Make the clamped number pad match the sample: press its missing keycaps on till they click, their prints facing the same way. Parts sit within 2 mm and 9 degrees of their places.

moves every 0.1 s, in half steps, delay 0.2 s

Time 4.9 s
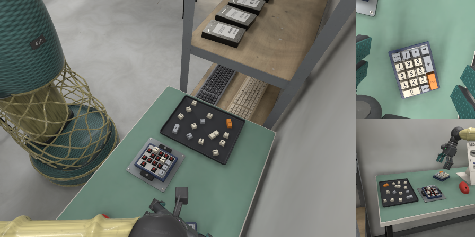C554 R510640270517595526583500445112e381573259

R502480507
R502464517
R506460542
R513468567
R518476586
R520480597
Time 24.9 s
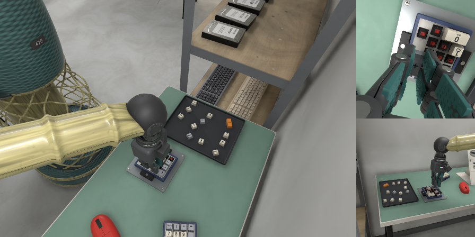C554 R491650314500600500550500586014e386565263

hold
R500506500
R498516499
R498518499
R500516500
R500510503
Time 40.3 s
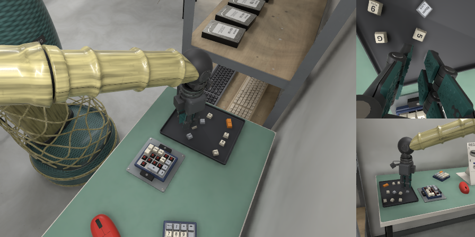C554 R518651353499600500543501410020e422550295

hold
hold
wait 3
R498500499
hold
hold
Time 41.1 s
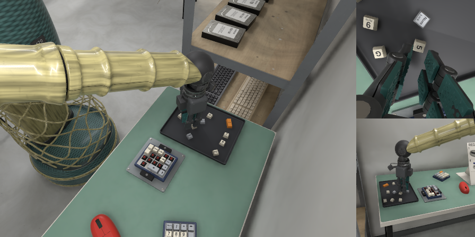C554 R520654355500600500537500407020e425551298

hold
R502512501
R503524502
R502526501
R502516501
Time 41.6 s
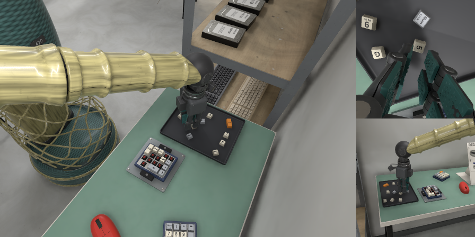C554 R520656355500600500537500407020e425551298

R500508500
R500506500
hold
R499502502
R499500502500500500480
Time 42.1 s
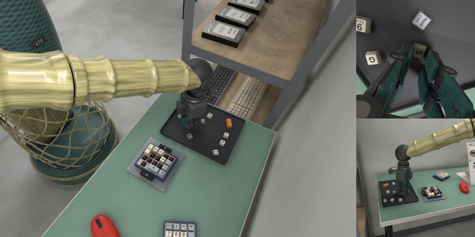C554 R520660355500600500537500407020e426554298

hold
hold
hold
hold
R500492500
R500482500
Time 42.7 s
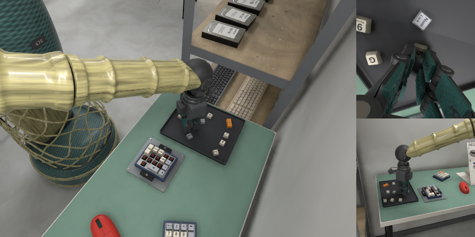C554 R520660355500600500537500407013e426554298

R500470500
R499464502
R499474502
hold
hold
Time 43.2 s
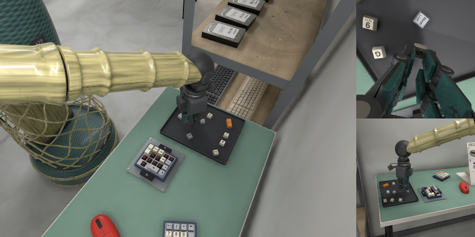C554 R520653355500600500537500407013e425551298

hold
R493486490500492500500
R482470477500484500500
R469462462500474500500
R457462451500468500500
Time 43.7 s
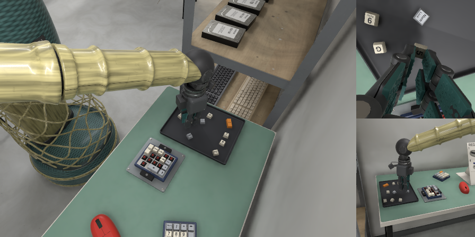C554 R519651354500600500541500409013e424550297

R448468436500466500500
R440478426500464503500
R437490421500464503500
R437502423499466502500
R443514430499466502500
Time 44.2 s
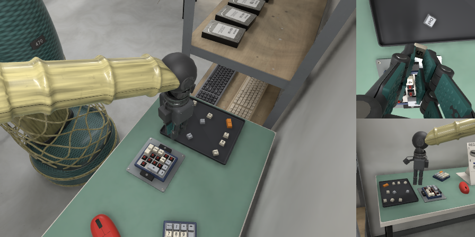C554 R505643337500600500567500426013e408547283

R451522441499466502500
R465528459500472500500
R479526474500480500500e477526478
R490516487499490502500
hold
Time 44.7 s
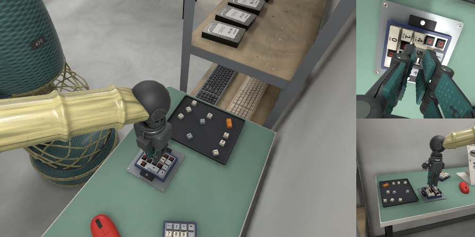C554 R492648321501600500586500449013e391552270

hold
hold
R500510500
R499520502
R500520503
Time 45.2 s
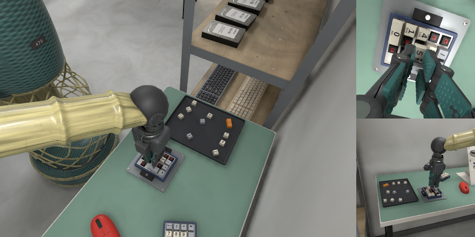C554 R491650320500600500587500451013e390554269

R499516502
R500512500
R500508500
hold
R499500502500500500510
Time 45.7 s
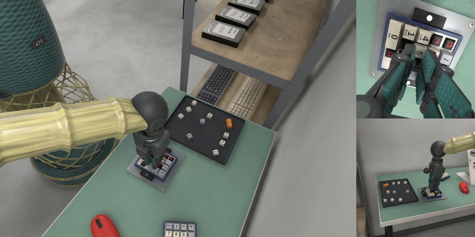C554 R491654320500600500587500451013e391556269

R499500502500500500508
hold
R502502501
R502500501
R502494501
R502488501
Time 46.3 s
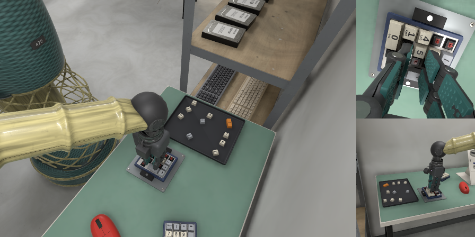C554 R491654320500600500587500451021e391556269

R500488503
R501492506497500500500
R502498504
hold
hold
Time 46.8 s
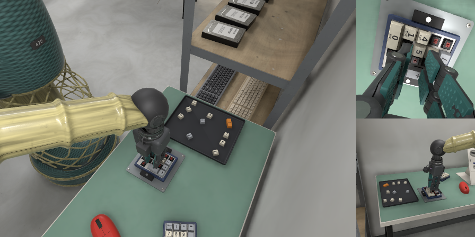C554 R492652321500600499587500451021e391555269

R500498500500500500487
hold
hold
hold
R499502502
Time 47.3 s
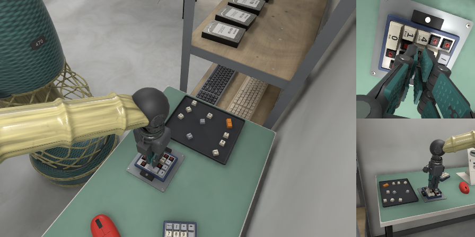C554 R492652321500600499587500451006e391555269

R499506502
R500512500
R502516501
R502518501
R499518502
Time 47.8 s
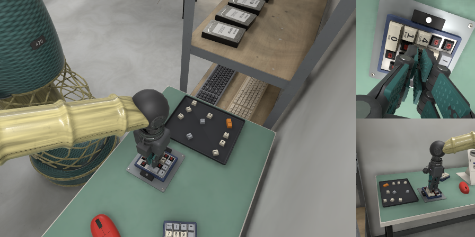C554 R492654321500600499587500451006e392555269

R499524502
hold
R499520502
R500506500
R499490502503500502518
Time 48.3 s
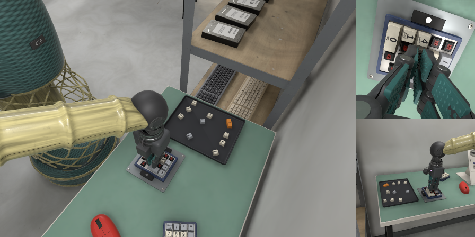C554 R492655321501600499587499451006e392556269

R500470503
R502456501
R499470502
hold
hold
